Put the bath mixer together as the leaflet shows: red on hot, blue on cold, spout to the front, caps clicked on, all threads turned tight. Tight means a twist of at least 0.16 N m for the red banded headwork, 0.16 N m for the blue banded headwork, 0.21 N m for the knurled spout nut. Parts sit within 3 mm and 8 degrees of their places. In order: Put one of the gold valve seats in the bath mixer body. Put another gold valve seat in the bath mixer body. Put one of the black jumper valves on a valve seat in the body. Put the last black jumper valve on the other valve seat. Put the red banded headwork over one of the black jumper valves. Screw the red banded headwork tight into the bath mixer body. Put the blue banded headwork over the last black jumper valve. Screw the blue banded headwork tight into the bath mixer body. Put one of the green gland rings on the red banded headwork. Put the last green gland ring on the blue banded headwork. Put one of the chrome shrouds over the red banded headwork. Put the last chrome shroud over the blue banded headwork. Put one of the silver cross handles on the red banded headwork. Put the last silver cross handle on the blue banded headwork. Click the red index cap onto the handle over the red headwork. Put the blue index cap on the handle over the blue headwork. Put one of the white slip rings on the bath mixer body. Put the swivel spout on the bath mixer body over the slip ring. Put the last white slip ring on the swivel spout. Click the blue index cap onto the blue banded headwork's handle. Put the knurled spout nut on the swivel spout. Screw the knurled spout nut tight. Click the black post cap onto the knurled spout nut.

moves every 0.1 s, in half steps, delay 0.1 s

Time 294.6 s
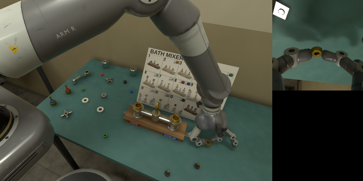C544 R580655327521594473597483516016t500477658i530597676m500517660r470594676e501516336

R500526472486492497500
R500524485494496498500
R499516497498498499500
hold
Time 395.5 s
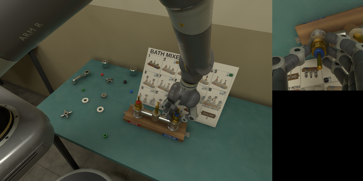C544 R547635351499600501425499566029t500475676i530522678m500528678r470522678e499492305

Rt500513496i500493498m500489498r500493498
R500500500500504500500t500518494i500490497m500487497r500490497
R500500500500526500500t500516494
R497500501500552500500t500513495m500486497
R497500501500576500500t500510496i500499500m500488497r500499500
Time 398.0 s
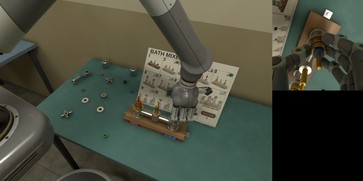C544 R547635352499600499477499403026t500476676i530518677m500526679r470516677e477496353

R501502496500602500500
R501500496500584500500
R501500498500562500500t500507498i500499500
R501500498500534500500r500499500
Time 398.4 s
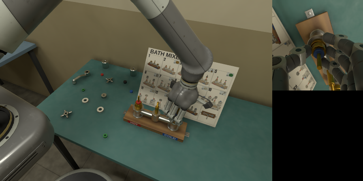C544 R547635352499600500419499441026t500477676i530518677m500526679r470516677e473501360

hold
Rm500492498
hold
Rt500504499m500494499
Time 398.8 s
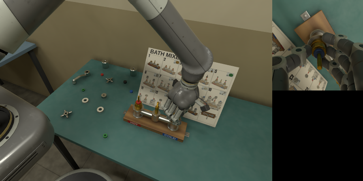C544 R547635352499600500414499449026t500477676i530517677m500526679r470516677e473502360

Rt500501500m500498500
Rt500499500i500501500m500501500r500501500
Rt500498500i500503500m500502500r500503500
Rt500497500i500504500m500503500r500504500
Rt500496500i500505500m500504500r500505500
Rt500493500i500509501m500505500r500511501
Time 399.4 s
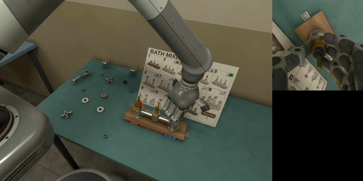C544 R547635351499600500414499448032t500474676i530520677m500529679r470519677e473502360

Ri500509501m500501499r500510501
Rr500508501
hold
R500500500500496500500r500502500
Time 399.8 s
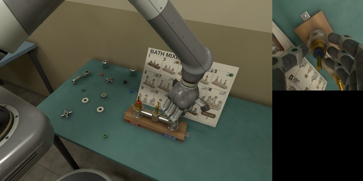C544 R547635351499600500414499448039t500468676i530528678m500531678r470528678e473502360

R499500502498476499500i500501500
R499500502500450500500
R498500499500422500500
R498500499500402500500e521470459
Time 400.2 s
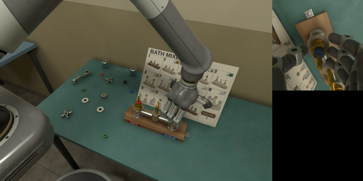C544 R547635351499600499439499421039t500468676i530529678m500531678r470530678e475499357

R497500501500394500500
R499498502500394500500
R497498501500394500500
R498500499500394500500
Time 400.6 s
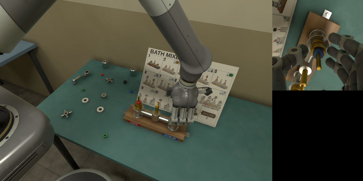C544 R546635352500600498518498402039t500468676i530530678m500531678r470530678e480493347

R498500499502394501500
R498500499502396501500
R499498497500396500500
R497500497500394500500
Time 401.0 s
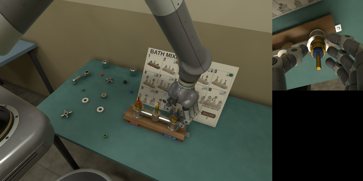C544 R546635351501600499584499446039t500468676i530530678m500531678r470530678e484490337

R498500499500394500500
R501500498500394500500
R499500497499394502500
R499500497499396502500
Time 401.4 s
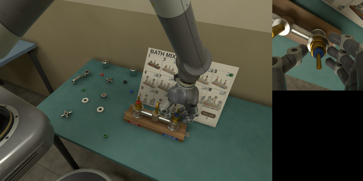C544 R546635351501600500596499526039t500468676i530530678m500531678r470530678e489488328

R501498498500396500500
R503498499500394500500
R503500497500394500500
R501502498502394501500
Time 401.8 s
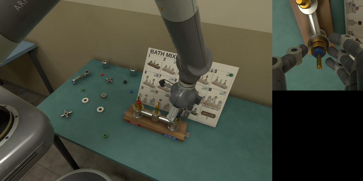C544 R546635351501600501555499584039t500468676i530530678m500531678r470530678e492488321

R501500498500394500500
R503500499500396500500
R502500501499396502500
R502500501500398500500
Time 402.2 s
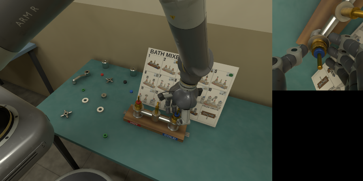C544 R547635351500600501466499594039t500468676i530530678m500531678r470530678e497491309

R502500501500414500500
R500500500500438500500t500504500i500497500m500496500r500496500
R502500501500468500500t500512500i500489500m500488500r500488500
R500500500500490500500t500512500m500488500
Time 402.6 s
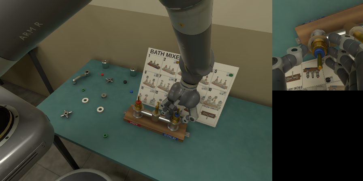C544 R547635351499600501425499566034t500471676i530527678m500528678r470526678e499493305

Rt500511500i500489500m500500499r500489500
Rt500504498i500501499m500497498r500500499
Rt500513493i500498498m500490496r500497497
Rt500522489i500494496m500482495r500493496
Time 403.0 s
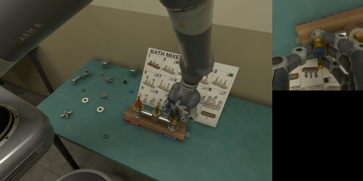C544 R547635351499600501425499566026t500478675i530520677m500528678r470518677e499493305

Rt500523488i500491496m500481494r500491496
R497498501500506500500t500524489i500490497m500478494r500491497
R497498501500526500500m500477493
R495498502500550500500e494494510
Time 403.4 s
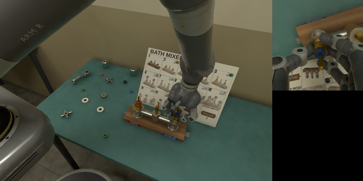C544 R547635350499600501431498572024t500481674i530509673m500528679r470508673e499492305

R495498502500578500500t500523490i500498500m500475493r500498500
R495498502498600499500r500498500
R496498505498606499500i500499500
R496498505500608500500t500523489i500498500m500473492r500498500
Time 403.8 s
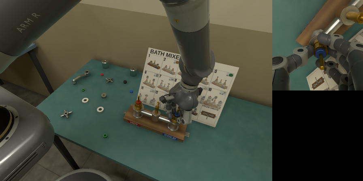C544 R547635350500600501483499599024t500481674i530508673m500528679r470506673e497491309

R498498506500608500500
R500500506498608499500
R501498507498608499500
R504498506498608499500t500522490m500474492
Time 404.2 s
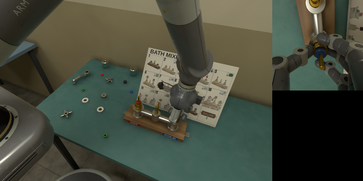C544 R545635350501600501569499572024t500481675i530506673m500528679r470505673e492488320

R504500506498608499500
R507498505498608499500t500521491i500501501m500475493r500501501
R507498505500608500500
R507500503500608500500t500521491i500502501m500476493
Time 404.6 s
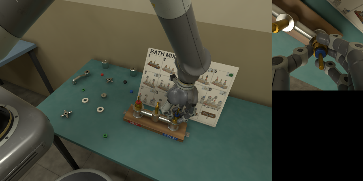C544 R545635351501600500600499498024t500480675i530507674m500528679r470506674e487488331

R508500501500608500500t500520491r500501500
R507500499498608499500t500519492i500502500m500477493r500502500
R507500499498608499500m500478493
R508500497500608500500t500518492
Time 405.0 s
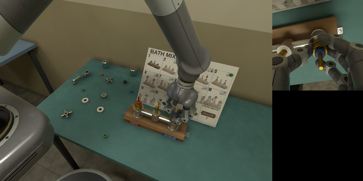C544 R546635352501600499566499425024t500480675i530508674m500528679r470507674e482491341

R506500496500608500500t500519492e485516537
R507500494500608500500
R505500493500610500500t500520491i500499500m500477493r500499500
R505500493500610500500
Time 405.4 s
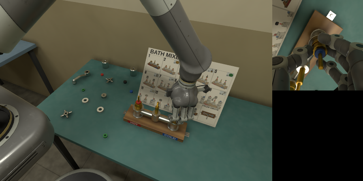C544 R546635353499600499490499401025t500480675i530509674m500528679r470508674e478495350

R508500490498610499500
R511500489498606499500
R504500491498588499500
R503498488499566497500
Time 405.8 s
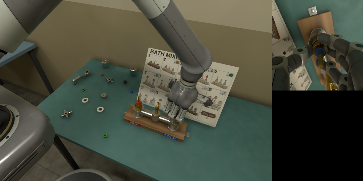C544 R546635353499600500424499434023t500480675i530508674m500527680r470507674e474501359

R506500485498538499500
R503500486500516500500t500519492i500503501r500501500
hold
Rt500518493
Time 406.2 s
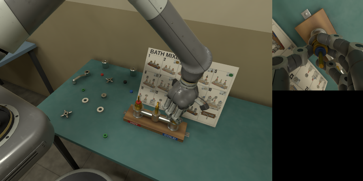C544 R547635353499600500415499448024t500480675i530508674m500528680r470507674e473502360

Rt500514495m500483495
Rt500505499i500499500m500494499
Rt500499500i500500499m500501500
Rt500498500i500501500m500502500r500502500
Rt500498499i500504500m500504500r500504500
Rt500497499i500505500m500505499r500505500
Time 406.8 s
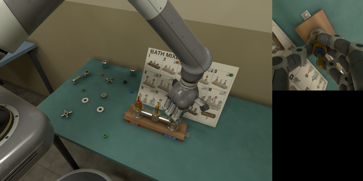C544 R547635352499600500414499449029t500477676i530509674m500529680r470508674e473502360

Rt500491500i500515503m500506499r500516503
Rt500489500i500516504m500501499r500517504
Rt500492500i500514503m500498499r500515503
Rt500497500i500508502
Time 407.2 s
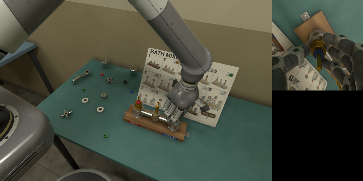C544 R547636351499600500414499449042t500468676i530524677m500534679r470523677e473502360

Ri500504501r500504501
Rt500501500
Ri500502500m500499500r500502501
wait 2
R500494500
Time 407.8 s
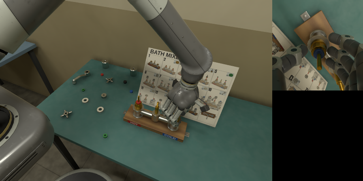C544 R547636351499600500414499449040t500467676i530530678m500531678r470530678e473502360

R500486500
R500478500
R500472500
R500468500
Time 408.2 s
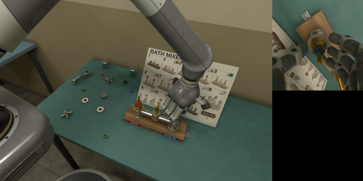C544 R547631351499600500414499449040t500467676i530530678m500530678r470530678e472499359

R498470499
R500476500
R500484500
hold
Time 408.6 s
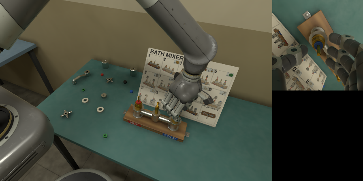C544 R547626351499600500414499449040t500467676i530530678m500530678r470530678e470496359

hold
hold
Rt500497502i500505501m500503501r500505501
Rt500483505i500521503m500517504r500520503
Rt500461505i500561498m500538504r500557500
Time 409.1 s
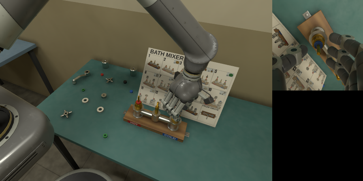C544 R547625351499600500414499449048t500464678i530536679m500535680r470535680e470496359

Rt500447500i500578486m500546501r500574489
Rt500452495i500565481m500544496r500567480
Rt500471494i500540479r500543478
Rt500487495i500518487r500522485
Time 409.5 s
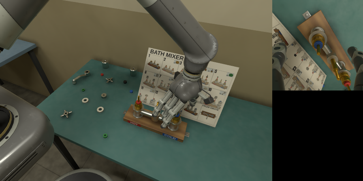C544 R547625351499600500414499449151t500412678i530615665m500586680r470614666e470496359

Ri500510492r500511491
hold
R500496500t500506499m500492499
R498490499t500512500m500489500
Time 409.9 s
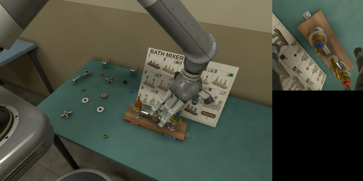C544 R547625351499600500414499449152t500408676i530625657m500590679r470624658e470496359

R491482501500496500500t500512500m500490499
R482476501500494500500t500510499m500490499
R470474505500488500500t500508500m500489500
R455478510497482501500t500507500m500488500
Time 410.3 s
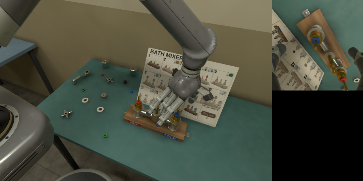C544 R543620352499600500417499444126t500423676i530625657m500573678r470624657e466491358

R444482516497478501500t500506500m500488500e463462491
R436488519499472502500t500506500m500489500e461460489
R433494521499468502500t500507500m500488500e460466492
R434498525499468502500t500508500m500488500
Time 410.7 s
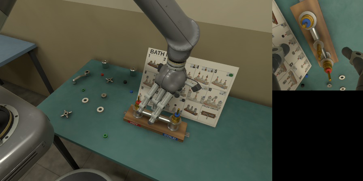C544 R529618356499600499431499428106t500430676i530625657m500559678r470624657e457483356

R437502528499466502500t500509500m500488500
R437504528499466502500t500509500m500488496
R439504529500466500500t500509499m500488490
R440506530500464500500t500509499m500487484
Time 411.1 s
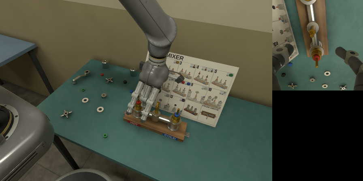C544 R515618362499600498452498412081t500439676i530625657m500543674r470624657e449477354

R440508532497464501500t500509500m500489486
R440508530497464501500t500510500m500489491
R442510531499462502500t500512493m500490497
R442510531499462502500t500512489m500494499
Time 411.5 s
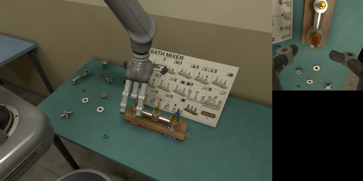C544 R504620368499600497476497403059t500448676i530625657m500531661r470624657e443475354

R443510533500462500500t500512485m500496500
R443512533500462500500t500512487m500498500
R443512533499462502500t500510492
R445512534500462500500t500507496
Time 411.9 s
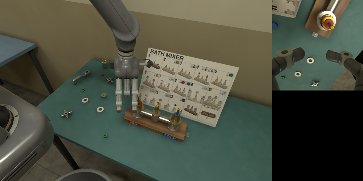C544 R489623377500600496510496401036t500466659i530625657m500525660r470624657e437474355

R448514533498460499500t500506499
R446514532498460499500t500494504m500499500
R445512534500460500500t500503501
R448512533500460500500
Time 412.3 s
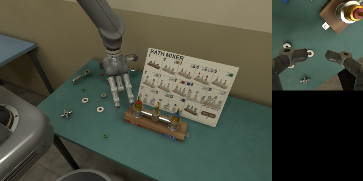C544 R477626384502600496540495409034t500467660i530625657m500525660r470624657e431474356

R448514533500458500500
R448516533499458502500m500501500
R448514533500458500500
R450514534500458500500
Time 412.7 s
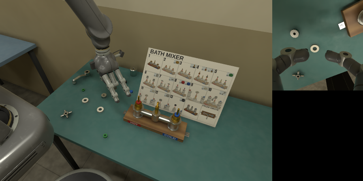C544 R466629392503600496568495427029t500472658i530625657m500525660r470624657e427475358

R448514533500458500500
R450516532500458500500
R450516532500458500500
R449516531500456500500
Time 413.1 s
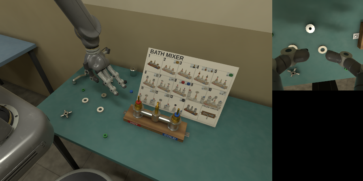C544 R454633399505600497588494453030t500472658i530625657m500525660r470624657e423478361

R451516530501456498500
R451518530501456498500
R449520529500456500500
R451520530500456500500
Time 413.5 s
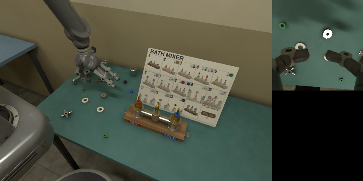C544 R443637406507600499599493486030t500472658i530625657m500525660r470624657e419481364

R452522528500454500500
R453524526500454500500
R453526524502456501500
R454530522503458499500
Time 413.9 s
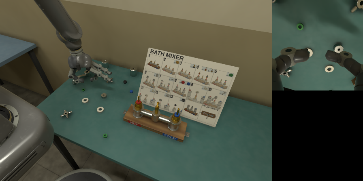C544 R433642412507600501597493522030t500472658i530625657m500525660r470624657e416486368

R459534522503460499500
R464540515500464500500
R474540511500474500500
R484536507502484501500
